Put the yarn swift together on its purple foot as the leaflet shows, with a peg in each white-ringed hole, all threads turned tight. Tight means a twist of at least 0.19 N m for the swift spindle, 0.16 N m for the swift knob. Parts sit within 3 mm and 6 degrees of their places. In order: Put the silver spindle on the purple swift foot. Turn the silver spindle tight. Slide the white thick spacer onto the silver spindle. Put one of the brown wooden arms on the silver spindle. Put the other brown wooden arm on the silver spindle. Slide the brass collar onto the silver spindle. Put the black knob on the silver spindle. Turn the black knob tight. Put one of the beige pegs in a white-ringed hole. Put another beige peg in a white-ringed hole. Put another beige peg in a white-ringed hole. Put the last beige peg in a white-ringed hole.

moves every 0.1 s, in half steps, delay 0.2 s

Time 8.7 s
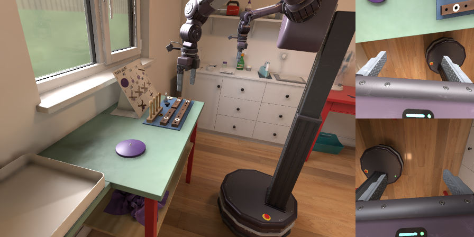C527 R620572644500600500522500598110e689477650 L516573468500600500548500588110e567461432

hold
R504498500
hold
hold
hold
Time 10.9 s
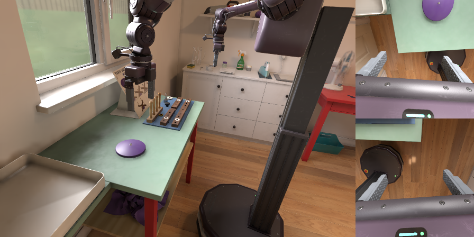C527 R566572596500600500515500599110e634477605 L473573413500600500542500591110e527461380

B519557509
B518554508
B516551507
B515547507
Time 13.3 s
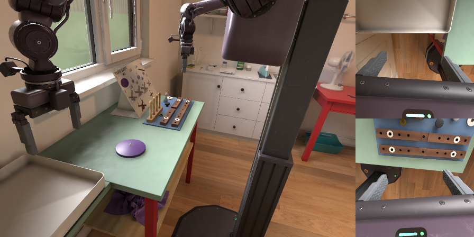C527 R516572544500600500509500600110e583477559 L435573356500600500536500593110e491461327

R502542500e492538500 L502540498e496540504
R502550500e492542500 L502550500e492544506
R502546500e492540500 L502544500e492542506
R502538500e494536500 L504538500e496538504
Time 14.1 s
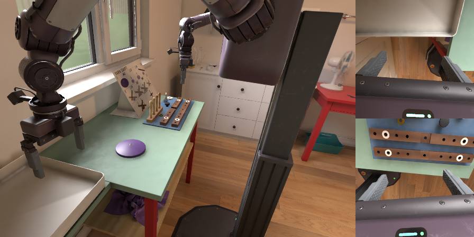C527 R516589544500600500509500600110e583492559 L435590356500600500536500593110e490477327

R502534500e494536500 L502536500e496536504
R502536500e494536500 L502534500e496536504
R502536500e494536500 L502534498e496536504
R502536500e494534500 L502534500e496536504
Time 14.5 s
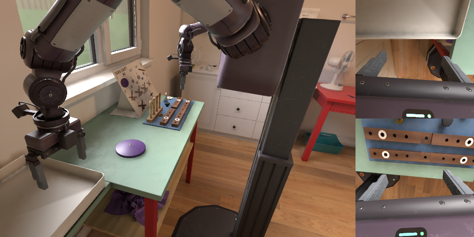C527 R516598544500600500509500600110e583503559 L435599356500600500536500593110e490487327

R502536500e494534500 L502536500e496536506
R502530498e498538500 L502530500e500536504
R502518498e500530500 L504516500e502526502
R502504500 L504504498
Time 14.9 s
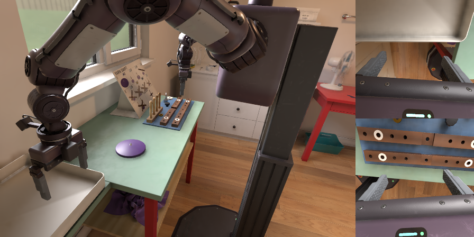C527 R516606544500600500509500600110e583509559 L435607356500600500536500593110e490494327

hold
hold
hold
L502500500
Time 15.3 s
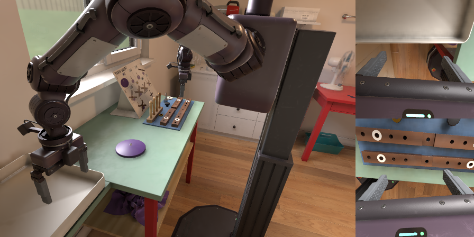C527 R516608544500600500509500600110e583513559 L435609356500600500536500593110e491497327

E496499
E477496
E446490
E413484
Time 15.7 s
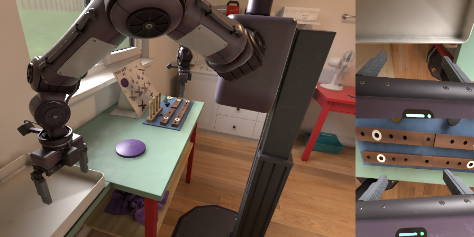C527 R516608544500600500509500600110e583513559 L435609356500600500536500593110e491497327

E390480
E384479
E396481
E424486
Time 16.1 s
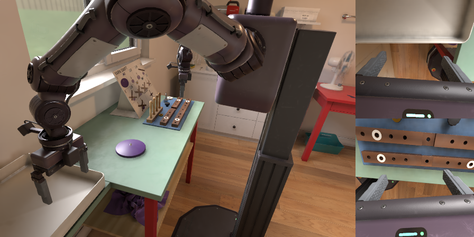C527 R516608544500600500509500600110e583513559 L435609356500600500536500593110e491497327

hold
hold
hold
hold
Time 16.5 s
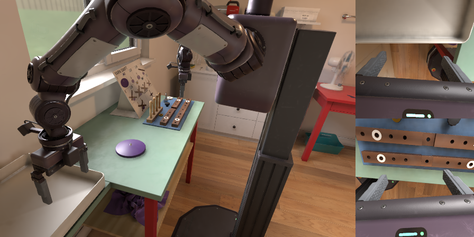C527 R516608544500600500509500600110e583513559 L435609356500600500536500593110e491497327

hold
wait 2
B499498504
B496491517
B493482535
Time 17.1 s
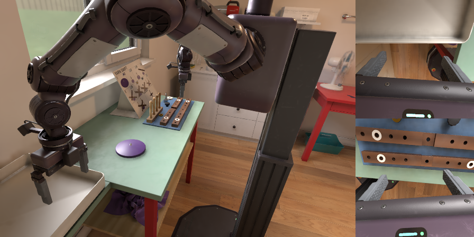C527 R516608544500600500509500600110e583513559 L435609355500600500536500593110e492497327

B491475549
B490473553
B490476547
B493483534
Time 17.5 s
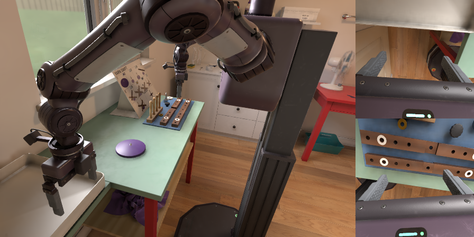C527 R509608543500600500499500600110e576513564 L447609348500600500527500596110e506497325

B497492516
hold
hold
hold
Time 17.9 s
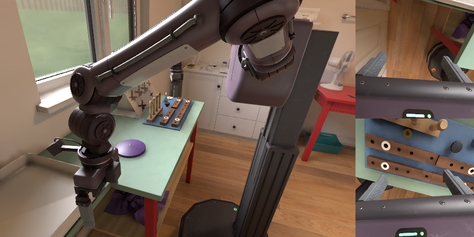C527 R503608543500600500489500599110e566513570 L463609342500600500517500599110e522497325

hold
hold
hold
hold
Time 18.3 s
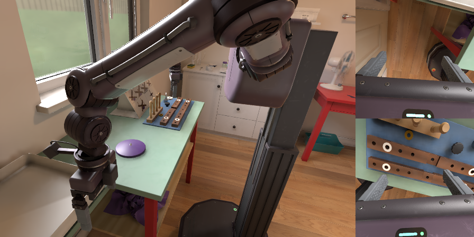C527 R503608542500600500489500599110e566513570 L462609341500600500517500599110e522497324

hold
hold
R498498517500488500493
R494498535500474500478e504512503
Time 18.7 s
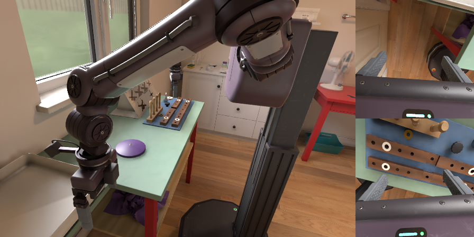C527 R503608542500600500489500599110e566513570 L462609341500600500517500599110e522497324

R489496559500460500500e506510503
R482496579500446500461
R477496590501438502500
R479496594501434502473
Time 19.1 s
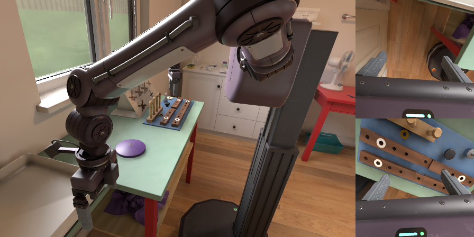C527 R501608552500600500465500594087e567514570 L462609341500600500517500599110e522497324

R479496594500432500500
R478500589500434500482
R478506585501438502500e465508494
R482516579503442501491
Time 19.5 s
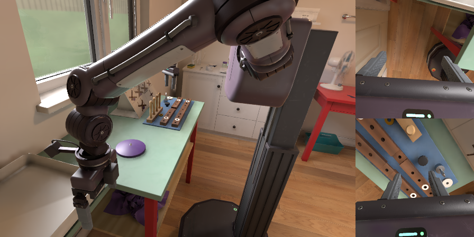C527 R496607570500600499428501570053e565514570 L462609341500600500517500599110e522497325

R487532564503452501500
R488540548501464502500e464522492
R496540525501482502500e477532496
R501534506500494500500
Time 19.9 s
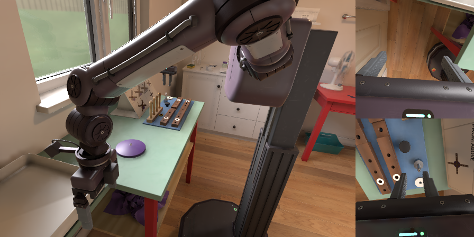C527 R491612588500600500406500533030e558515568 L462609341500600500517500599110e522497324

R502516499
hold
hold
hold
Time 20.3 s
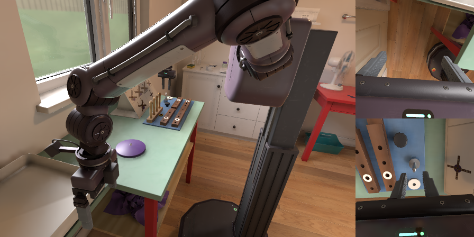C527 R490619591500600499403501525030e554520567 L462609341500600500517500599110e522497324

hold
hold
R504514500
R506528499503500501500
R504534500
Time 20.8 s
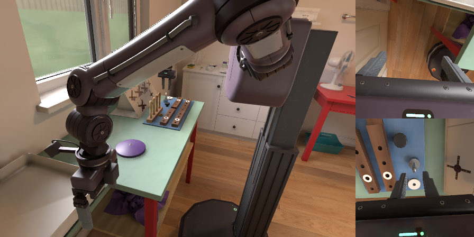C527 R490619591500600500403500525030e554520567 L462609341500600500517500599110e522497324

R502536499
R502536499
R502534499
R502530499
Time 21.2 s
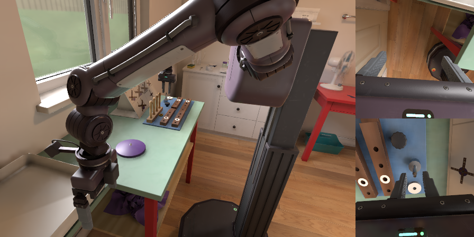C527 R491626591500600501403500525030e553523567 L462609341500600500517500599110e522497324

R504524498
R504512498
R502502499
hold
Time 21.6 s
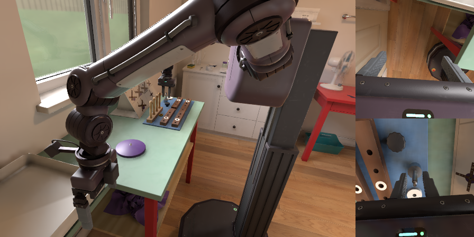C527 R491634591500600501403500525030e551526566 L462609341500600500517500599110e522497324

R502498499500500500470
hold
hold
hold
hold
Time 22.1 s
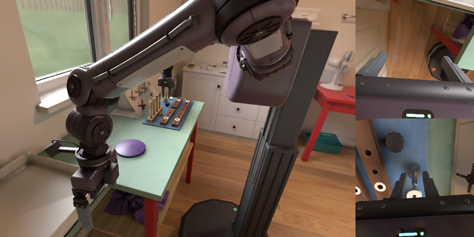C527 R490634591500600501403500525022e550526566 L462609341500600500517500599110e522497324

hold
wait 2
R504480498
R504460498
R502442492498496501500
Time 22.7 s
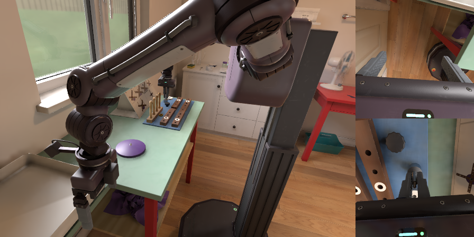C527 R491634591500600501403500525009e551525566 L462609341500600500517500599110e522497324

R506434481500488500500
R512436459500472500500
R518448438500458500500
R522466419500444500500
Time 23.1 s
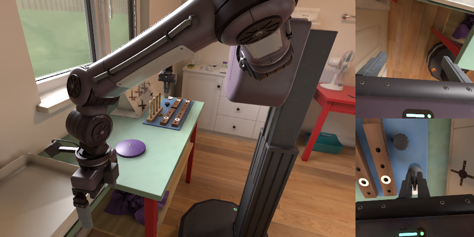C527 R491623589500600500402500521009e556521568 L462609341500600500517500599110e522497324

R524482407500434500500e524488503
R523490401500430500500
R518490401499428498500
R513490399499426498500
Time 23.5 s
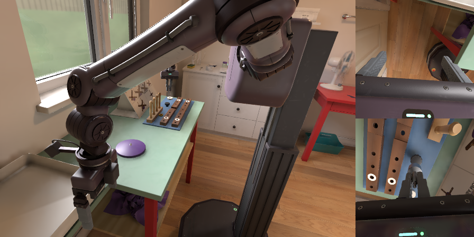C527 R496615570499600501404500472009e566518570 L462609341500600500517500599110e522497324

R505492397500424500500
R499492398500424500500
R494490398499422498500
R490490398499422498500e438476482
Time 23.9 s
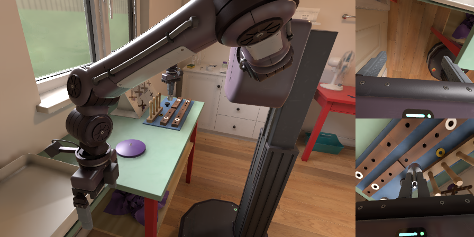C527 R498613547499600501435500424009e562517569 L462609341500600500517500599110e522497324

R485490399498422501500e432474476
R483490402498420501500
R480490401500420500500
R478490402500422500500
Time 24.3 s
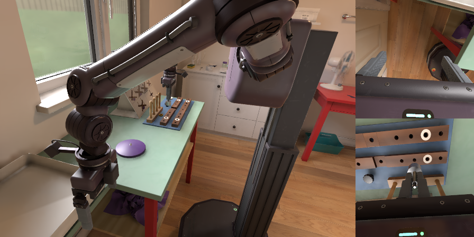C527 R495612527500600501483501401009e551513566 L462609341500600500517500599110e522497324

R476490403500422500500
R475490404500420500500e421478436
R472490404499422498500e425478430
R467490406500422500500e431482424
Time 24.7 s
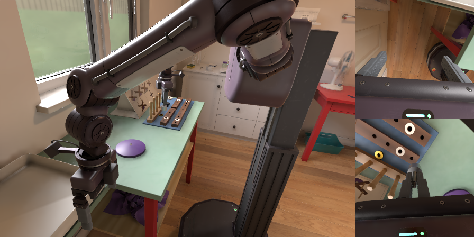C527 R490610502500600501551501414009e530508552 L462609341500600500517500599110e522497324

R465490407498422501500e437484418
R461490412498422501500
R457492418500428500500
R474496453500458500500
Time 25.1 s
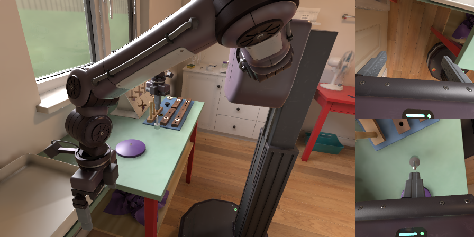C527 R483608483500600501588500453000e518505539 L462609341500600500517500599110e523497324

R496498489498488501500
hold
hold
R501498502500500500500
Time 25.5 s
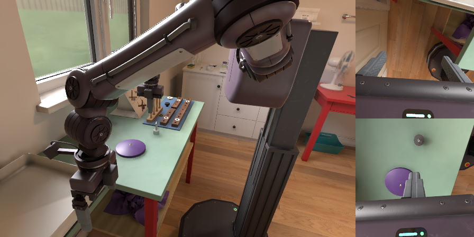C527 R477608472500600501599500485000e512503528 L462609341500600500517500599110e523497324

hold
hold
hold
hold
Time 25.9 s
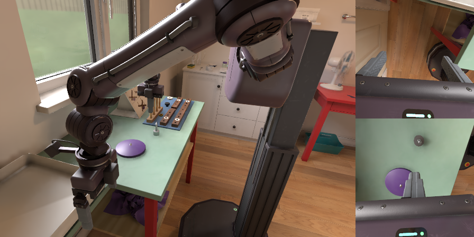C527 R477607472500600500599500485000e512503528 L462609341500600500517500599110e523497324

R510500515500496500510
R521502530500490500524
R530512543498486501500
R535524551498484501530
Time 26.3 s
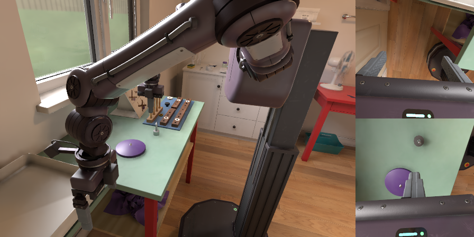C527 R477608473500600501599500486000e513503529 L462609341500600500517500599110e523497324

R530542543500486500500
R520552528500492500500
R509546513500496500500
R504532503
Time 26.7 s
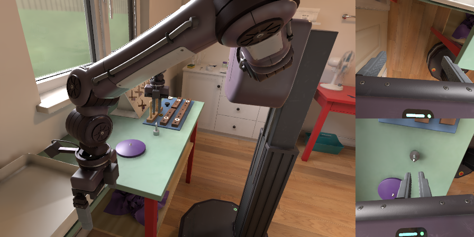C527 R484613483500600500600500497020e517505537 L462609341500600500517500599110e523497324

R503514501
hold
hold
hold
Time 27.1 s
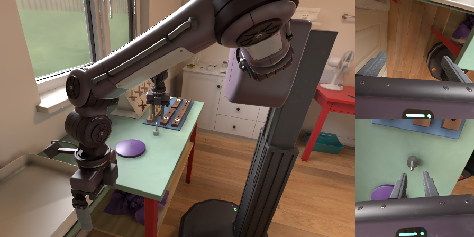C527 R485621484500600500600500499030e516509537 L462609341500600500517500599110e523497324

R501500502
hold
R498506501
R495520503
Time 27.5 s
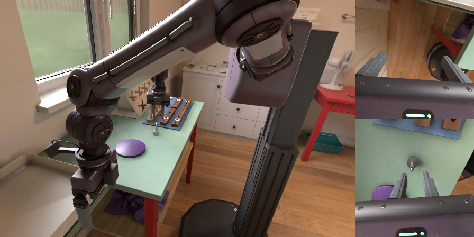C527 R485621484500600500600500499030e516509537 L462609341500600500517500599110e522497324

R494532506
R497536504
R499536503
R501536502
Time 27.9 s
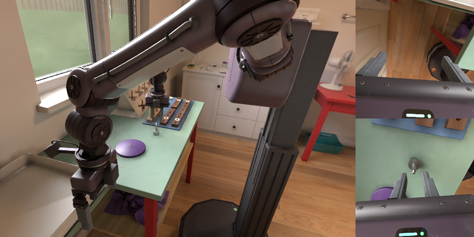C527 R483625485500600500600500499030e515512536 L462609341500600500517500599110e523497324

R504532503
R503528501
R503520501
hold
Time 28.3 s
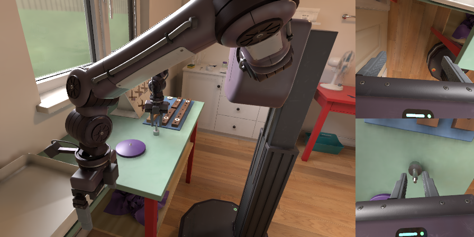C527 R483633485500600500600500499030e513517535 L462609341500600500517500599110e523497324

R503500501
R503500501500500500470
hold
hold
hold
